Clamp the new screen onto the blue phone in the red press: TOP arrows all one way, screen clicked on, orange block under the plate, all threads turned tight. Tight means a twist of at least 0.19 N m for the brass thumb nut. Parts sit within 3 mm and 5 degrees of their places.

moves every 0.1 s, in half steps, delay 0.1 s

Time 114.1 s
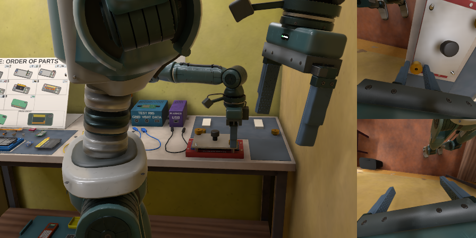C518 R533539367483599498478498598110e492450325 L539611514500600499502501600033e473555551

L500502500500374500500
L500502498500376500500
L500500498500376500500
L500500500500376500500
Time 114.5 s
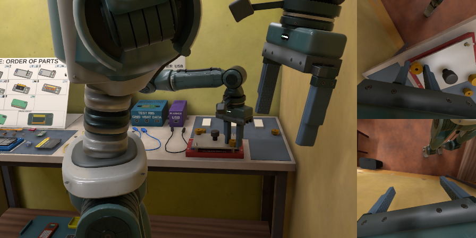C518 R533539367483599498478498598110e492450325 L539611514500600499423501564033e470562543

L500500500500378500500
L500500500500392500490
L500500500500476500500e499504494
L500500500502566500500
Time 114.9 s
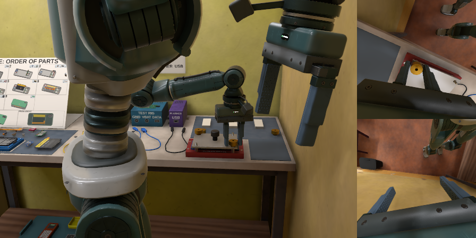C518 R533539367483599498478498598110e492450325 L539611515500600498402500480028e468570532

L500500500502614500500
L500500500500624500500
L500500500500626500500
L500500500500626500500
